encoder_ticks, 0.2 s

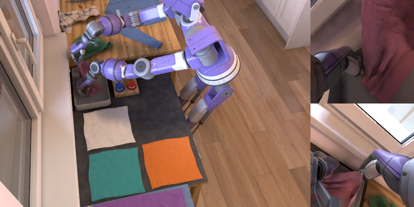R joints 76 31 -44 86 33 -73 33, 651 -178 164, 8 0 -100, 100 3 8, 0, tips 19 48 121, 22 59 127, 3 49 123, -13 48 122. L joints 84 -13 -70 27 24 -51 56, 652 -76 6, -1 0 -100, -100 -3 1, 0, tips 13 -42 124, 22 -53 126, 3 -51 125, -12 -47 122. Torso joints 454. Base. Camera 519 1186 1392, -14 -61 -78, -97 23 -1
2916,2404,1552,3022,2418,1213,2422,0,19,48,121,22,59,127,3,49,123,-13,48,122,3007,1899,1247,2358,2321,1463,2683,0,13,-42,124,22,-53,126,3,-51,125,-12,-47,122,454,0,0,2048

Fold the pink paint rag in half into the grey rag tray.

2915,2413,1558,3035,2422,1212,2423,0,22,80,100,19,28,111,5,41,119,-13,49,122,3013,1947,1204,2454,2339,1419,2720,0,21,-84,97,18,-23,111,5,-39,118,-12,-47,122,453,0,0,2048
